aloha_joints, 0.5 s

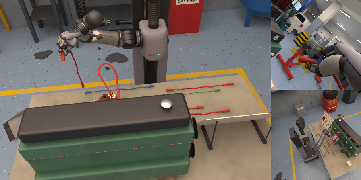R joints 145 65 81 89 -140 -100 54, 461 -457 466, 35 -46 -81, 40 -71 58, 0, tips 20 34 104, 19 57 107, 5 28 62, -8 31 86. Torso joints 583. Base. Camera 1333 -211 1102, -69 4 -72, 10 99 -4
[2.532, 1.136, 1.422, 1.547, -2.440, -1.751, 0.938, 0.00, 0.020, 0.034, 0.104, 0.019, 0.057, 0.107, 0.005, 0.028, 0.062, -0.008, 0.031, 0.086, 0.583, 0.000, 0.000, 0.000]

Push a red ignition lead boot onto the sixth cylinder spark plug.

[2.384, 1.173, 1.331, 1.421, -2.483, -1.486, 1.025, 0.00, 0.020, 0.039, 0.102, 0.018, 0.051, 0.106, 0.004, 0.029, 0.064, -0.008, 0.029, 0.084, 0.583, 0.000, 0.000, 0.000]
